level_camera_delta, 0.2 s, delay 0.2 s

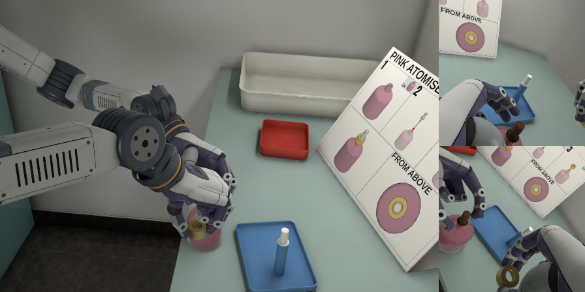R -14 507 558, 0 100 0, 89 0 46, 22, tips 14 27 124, 24 64 126, 6 65 125, -10 42 58, -22 41 52. L -2 547 681, 4 49 -87, -100 0 -4, 42, tips 15 -17 125, 24 -74 125, 6 -74 125, -10 -40 66, -22 -39 60. Camera 1449, 2 54 84, 100 -4 0

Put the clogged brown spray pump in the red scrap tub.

R500500500500500500485t502508498i499495499m500498500r500500500l500500500 L499493502501500501481t501490499i499507499m500507499l500500500
